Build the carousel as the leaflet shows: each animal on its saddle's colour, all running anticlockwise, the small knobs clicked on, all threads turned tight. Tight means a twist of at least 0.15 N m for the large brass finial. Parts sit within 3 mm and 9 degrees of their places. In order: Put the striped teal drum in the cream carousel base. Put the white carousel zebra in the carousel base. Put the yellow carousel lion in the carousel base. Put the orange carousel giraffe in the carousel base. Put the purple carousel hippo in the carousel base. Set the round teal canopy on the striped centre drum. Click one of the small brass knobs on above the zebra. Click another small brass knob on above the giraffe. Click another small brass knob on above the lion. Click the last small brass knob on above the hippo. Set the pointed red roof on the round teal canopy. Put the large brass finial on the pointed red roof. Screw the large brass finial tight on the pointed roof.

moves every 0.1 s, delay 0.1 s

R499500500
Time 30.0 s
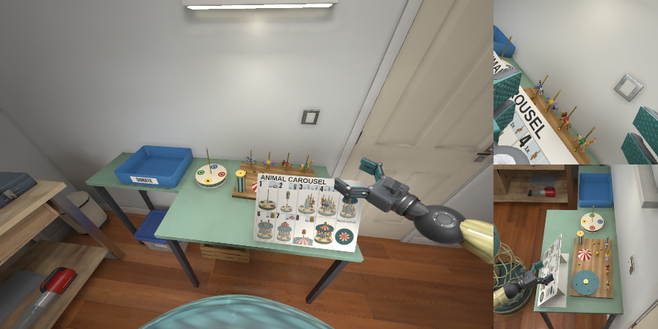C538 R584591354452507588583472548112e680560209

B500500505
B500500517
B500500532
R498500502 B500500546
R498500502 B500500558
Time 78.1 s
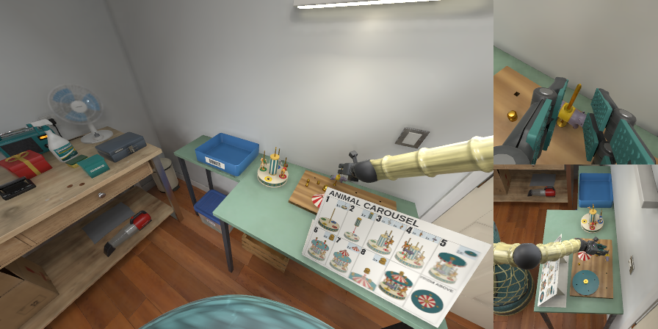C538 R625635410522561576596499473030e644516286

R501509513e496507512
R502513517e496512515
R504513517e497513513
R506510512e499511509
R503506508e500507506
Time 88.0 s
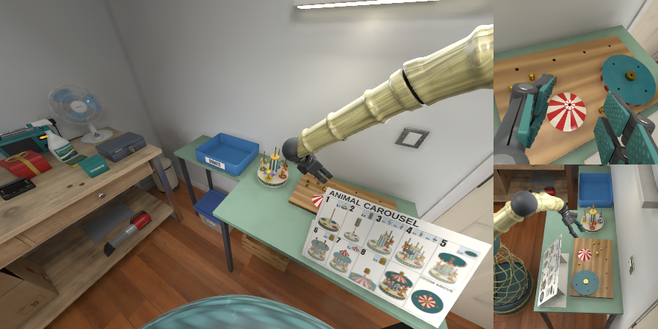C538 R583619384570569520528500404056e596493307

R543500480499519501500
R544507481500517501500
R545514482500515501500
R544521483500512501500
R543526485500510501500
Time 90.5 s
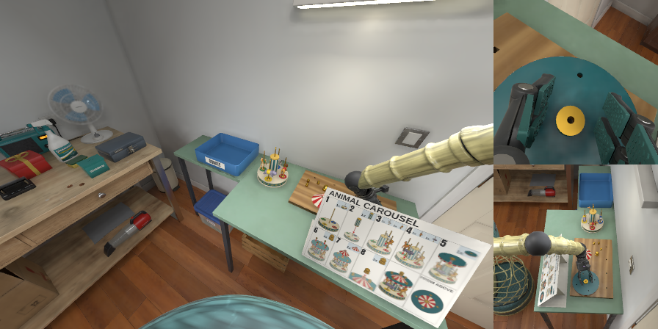C538 R650660360566573483476500403056e632520303

hold
R500500500500500500460
R499500500499500500460
R499500500499500500460
R500499500500500500467
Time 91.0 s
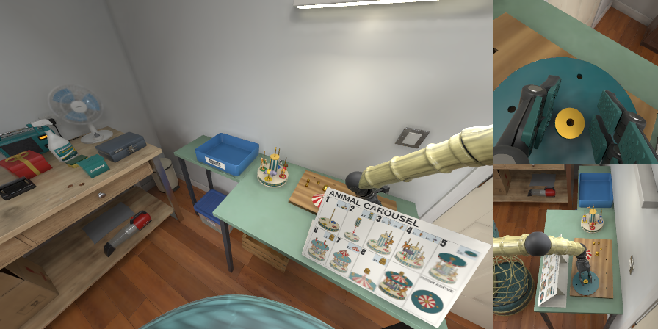C538 R651660360566573483476499403031e632520303

hold
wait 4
R499499500
hold
R499499501
hold
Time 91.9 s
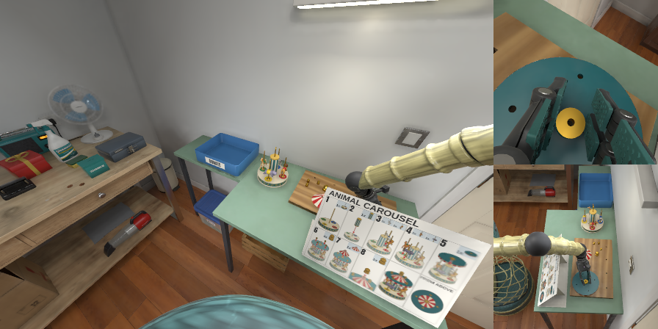C538 R651660360566573483476499403031e633520303

R499499500
hold
R499496500500499500500
R499490501500497500500
R495482504500494500500
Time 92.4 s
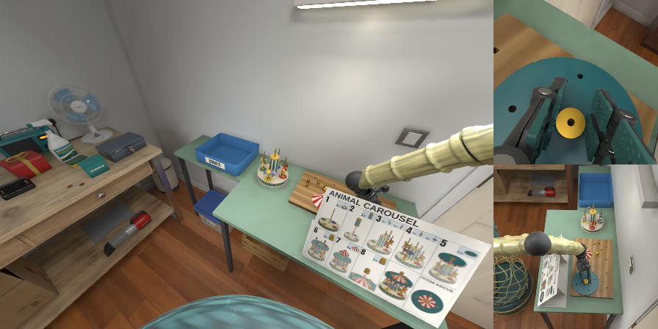C538 R650658361567573484478499402031e632519302

R488473509500491500500
R480468514500489500500
R474463519500488500500
R470463522500489500500
R469464523500490500500
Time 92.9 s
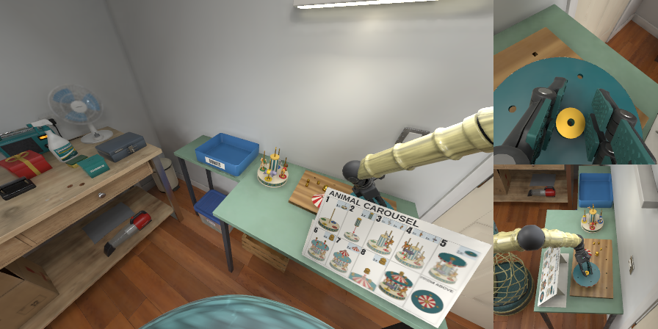C538 R642643368568573496496499400031e629509298

R468465524500490500500
R467466524500489500500
R465468525500489500500
R465470526500490500500
R464472527500490500500
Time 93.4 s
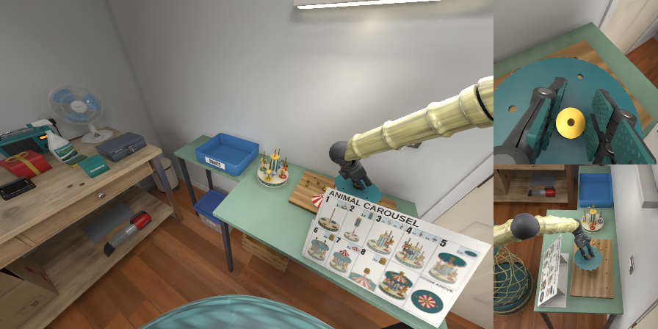C538 R624626381567573510515499401031e620499297

R463474527500490500500
R462475528500489500500
R461477529500489500500
R460480529500489500500
R460482530501488500500
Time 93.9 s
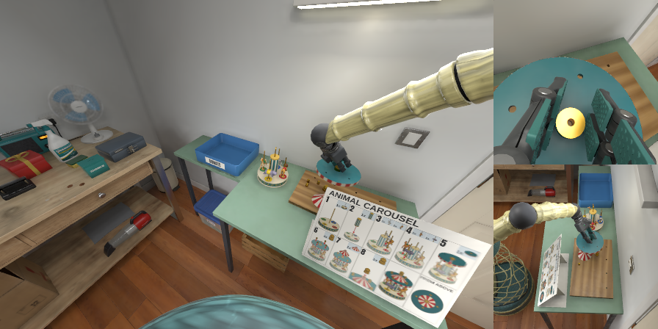C538 R604613397564573522534498406031e609494300

R459485529501488500500
R459487529500488500500
R458489530500488500500
R458490531501488500500
R458492530501488500500
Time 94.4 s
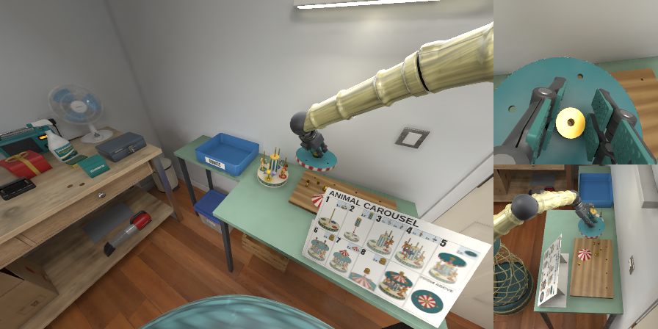C538 R582605413558573535553498416031e599494307

R457493530500488500500
R458494531500488500500
R458496531501488501500
R458498531501488501500
R458499531501487500500
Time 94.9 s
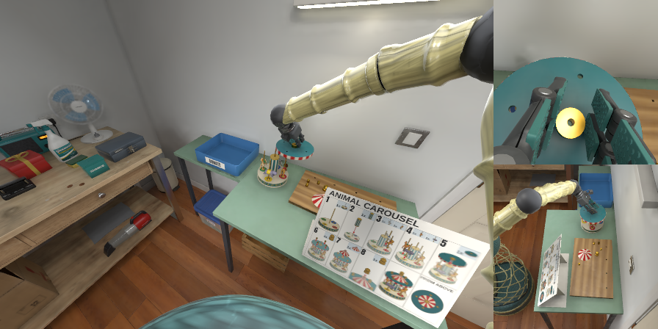C538 R557602432548573548572499431031e586500317

R460503529500487500500
R464506525500487500500
R474509518501489500500
R487510510501492500500
R496509503501495501500
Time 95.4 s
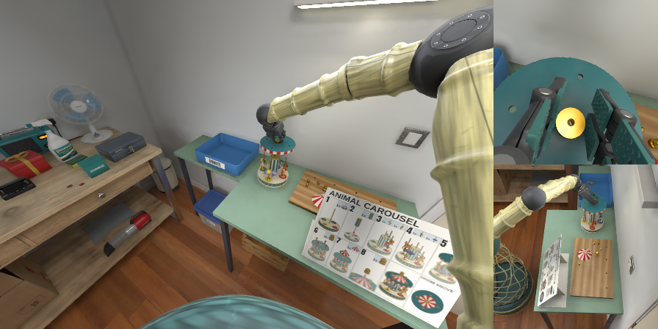C538 R542605443538573556584498446031e580506323

R499505501
R499500500500499500500
hold
R501499499
R502502499
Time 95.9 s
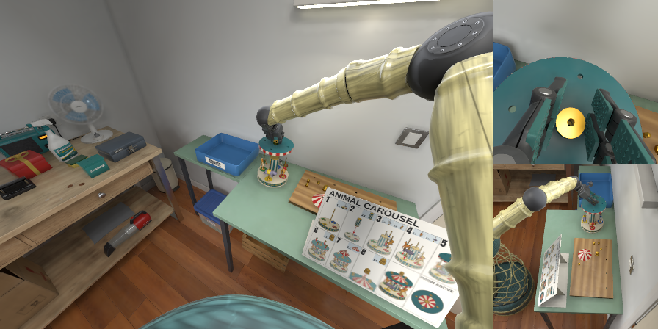C538 R541607444536573558586499449031e581507324

R502505499
R501508499
R500508499
R499510500
R500512500
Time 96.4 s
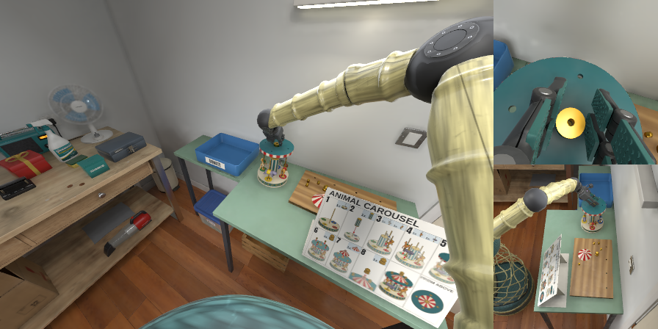C538 R541611444536573558586499449031e581508325

R500515500
R500517499
R500517499
R500515499
R500511499
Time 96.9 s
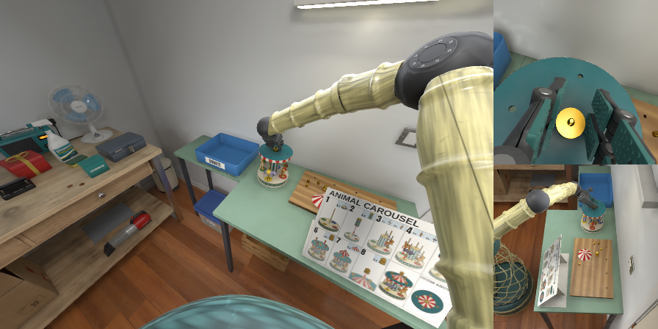C538 R541619444536573558586499449031e580512327

hold
hold
hold
R500500500
R500501500
R499503500
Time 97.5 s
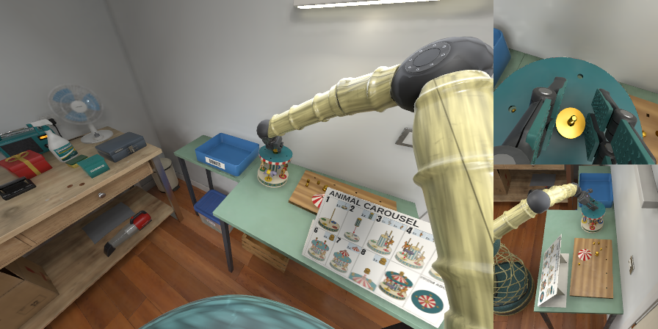C538 R541622444536573558586499449031e580514328

R499504500e496500501
R499505500
R500504499
R500505499
R500505500
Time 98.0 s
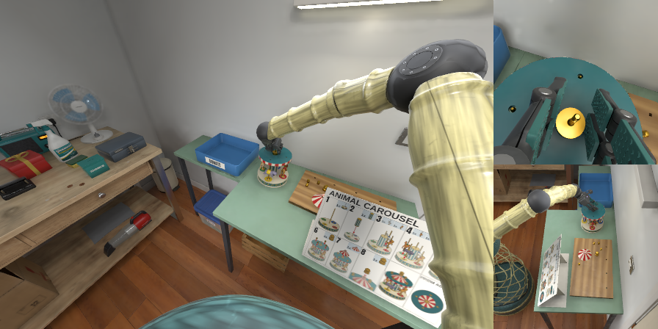C538 R541624444536573558586499449031e579515329

R500505500
R500504500
R500503499
R500502499
hold
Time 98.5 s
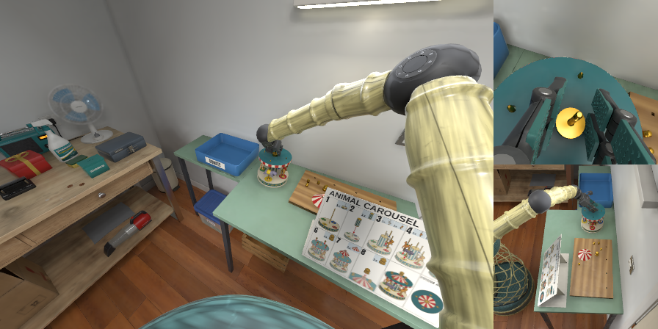C538 R541627444536573558586499449031e578516330

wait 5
R500500499
hold
hold
R500500499500500500517
hold
hold
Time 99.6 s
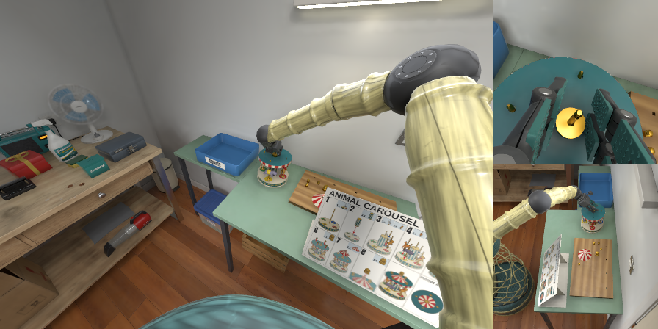C538 R541627444536573558586499449031e579516330

hold
hold
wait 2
R497493494
R494486488500499500490
R491476479500497500500
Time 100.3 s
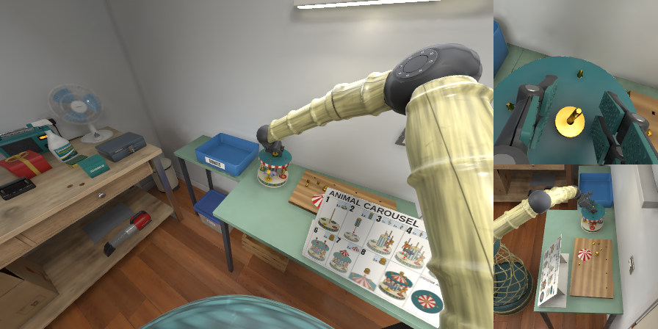C538 R541627442536573558586499449048e579515329

R492471473500494500500
R502474471501491500500
R514483472501489500500
R529495476500487500500
R540505481500486500500
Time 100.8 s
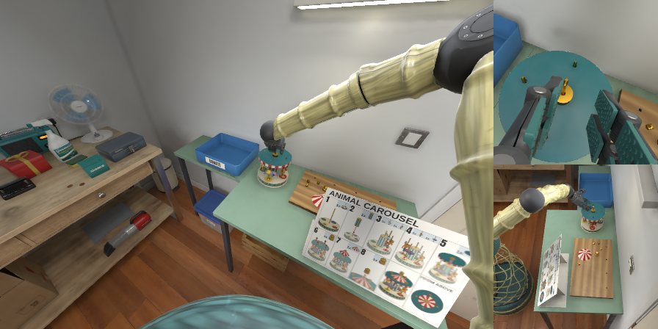C538 R541615429528572563592499460038e587502318

R547509486500486500500
R549510487500487500500e549503476
R548509488500488500500
R548509487501488500500
R549512487501488500500
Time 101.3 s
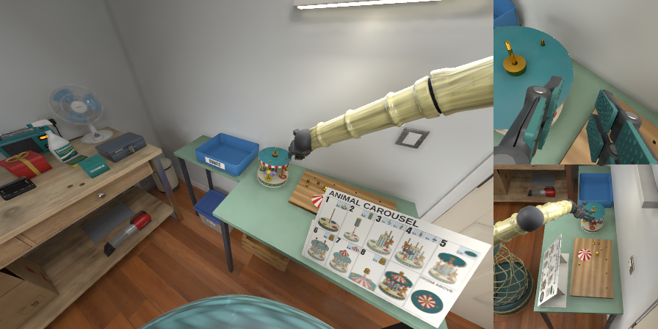C538 R564619421512572568599499484038e613502305

R548516488500488500500
R545520489500488500500
R541524490500489500500
R539530490501490500500
R536533492501491500500
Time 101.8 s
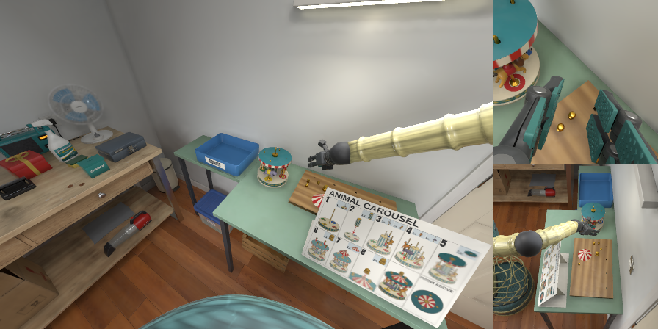C538 R589628414497571570600499506038e636511292

R534539494500491500500
R529539498500492500500
R521540504501492500500
R514537509501493500500
R507529511500495500500
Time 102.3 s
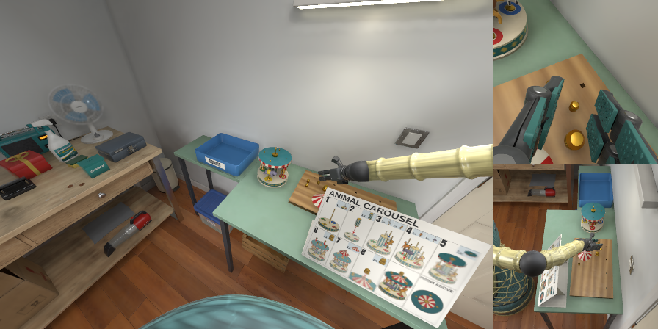C538 R605648412485571569598499522038e650529289

R500517511500497500500
R496506506
R498501501
hold
R499500500
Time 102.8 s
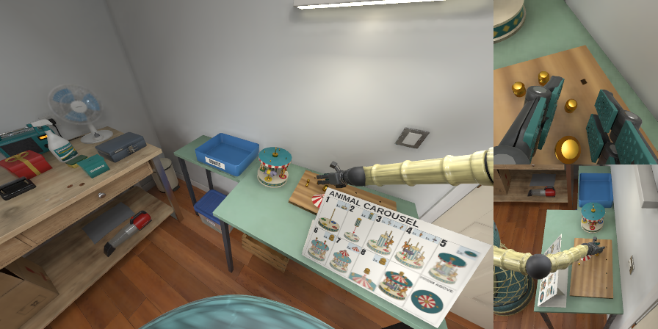C538 R607657416481571568596499527038e651537293

R498500501
R497504505
R496508510
R495513513
R496515513
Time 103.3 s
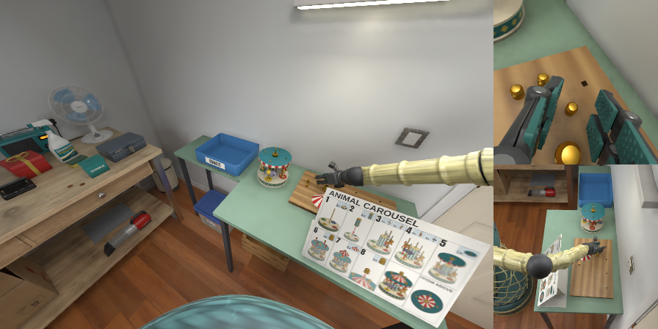C538 R605660419481571568596499527038e649540297

R497511510
R498506507
R498502503
R499501501
hold
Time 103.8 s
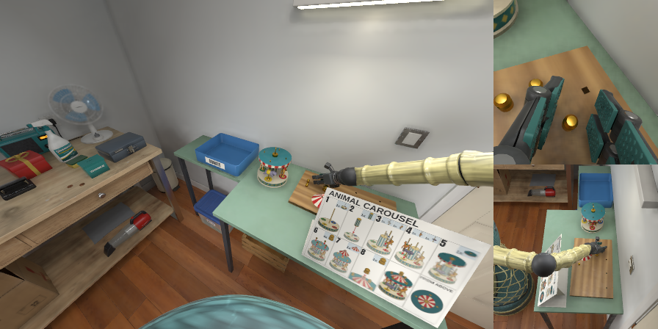C538 R604664423481571568596499527038e647543300

R499500500500500500462
hold
R500500500
hold
hold
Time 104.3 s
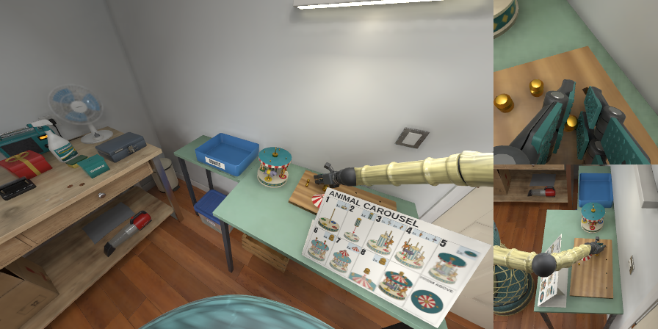C538 R604664423481571568596499527014e647544300

hold
R499490500
R498480501
R493467504500499500500
R486458508
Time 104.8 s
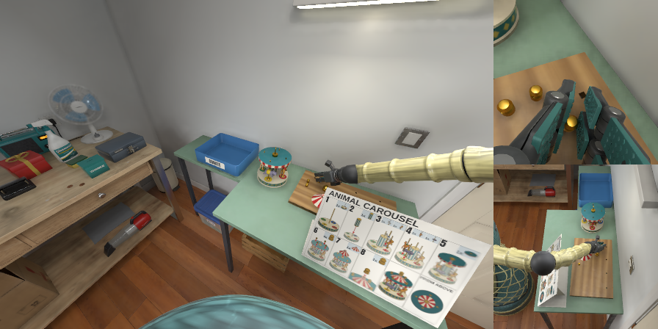C538 R604659423481570568596499527014e646540299

R481453511500499500500
R476453513499498500500
R473456515
R470459518500499499500
R467463520500499499500
